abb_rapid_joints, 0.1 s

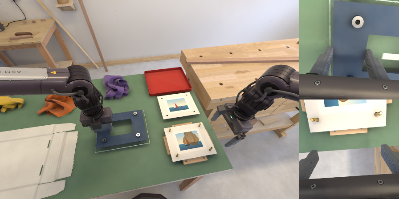R joints 110 66 -125 111 -67 11 -149, 420 -287 64, -4 17 -98, 98 21 0, 110. L joints 107 48 -125 114 -65 1 -14, 421 217 44, 0 0 -100, 21 -98 0, 55. Torso joints 715. Base. Head 2 50. Camera 132 2 601, 64 2 -77, 4 -100 0
T_ROB_R: MoveAbsJ [110.5,65.8,-125.0,111.0,-66.8,10.5,-148.8], vmax, fine, tool0;
T_ROB_R: g_MoveTo 110.0;
T_ROB_L: MoveAbsJ [107.2,47.8,-125.0,114.3,-65.3,1.3,-14.4], vmax, fine, tool0;
T_ROB_L: g_MoveTo 55.1;
Set_torso [715.0];
Set_base [0.0,0.0,0.0];
Set_head [2.1,50.0];

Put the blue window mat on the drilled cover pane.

T_ROB_L: MoveAbsJ [106.9,47.8,-125.0,114.2,-65.0,1.1,-14.4], vmax, fine, tool0;
T_ROB_L: g_MoveTo 49.8;
Set_base [-0.1,0.0,0.0];
